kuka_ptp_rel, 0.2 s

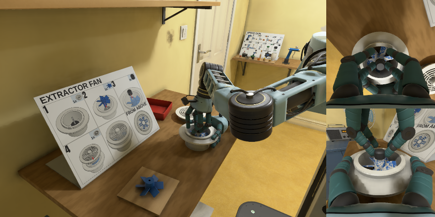R joints 8 0 -52 87 -111 18 -153, 404 223 43, 39 92 -11, 92 -39 1, 112, tips 20 -68 130, 19 70 129, -19 70 130, -19 -70 129. L joints 64 62 -72 122 -113 96 24, 419 254 80, 11 15 -98, 83 -56 1, 23, tips 18 20 131, 19 -19 131, -19 -17 130, -19 16 130. Torso joints 725. Base. Camera 163 936 520, 45 -77 -45, -85 -52 2

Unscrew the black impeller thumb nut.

R: PTP_REL {A1 -0.06, A2 -0.02, A3 0.06, A4 0.10, A5 -0.23, A6 0.08, A7 0.18}
L: PTP_REL {A1 -0.54, A2 -1.84, A3 1.10, A4 -2.14, A5 2.37, A6 4.10, A7 23.93}
L: GRIP(23.1)
